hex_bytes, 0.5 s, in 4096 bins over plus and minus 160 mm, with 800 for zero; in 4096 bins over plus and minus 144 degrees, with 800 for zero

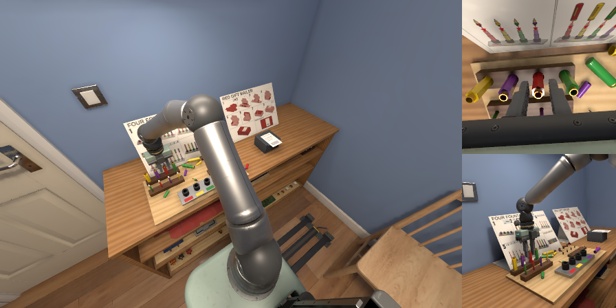R -339 613 501, 0 100 0, 84 0 54, 28. Base. Camera 689, 0 71 70, 100 0 0

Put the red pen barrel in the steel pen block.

800800800800800800E80800800800
